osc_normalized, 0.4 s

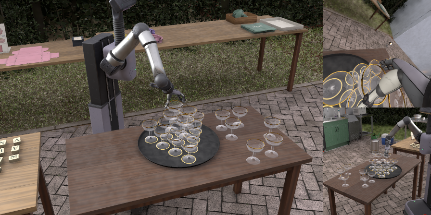R 462 -161 223, 2 -2 -100, 44 90 -1, 81, tips 12 -23 97, 18 100 99, 3 99 100, -10 97 97. Base. Camera 1033 -1608 1055, -36 80 -48, 92 40 -3

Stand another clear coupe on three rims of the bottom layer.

[0.008, -0.013, 0.051, 0.002, 0.001, -0.014, -1.00, 0.007, 0.009, 0.003, -0.001, -0.014, 0.006, 0.000, 0.000, 0.000, 0.000, 0.000, 0.000, 0.000, 0.000, 0.000]
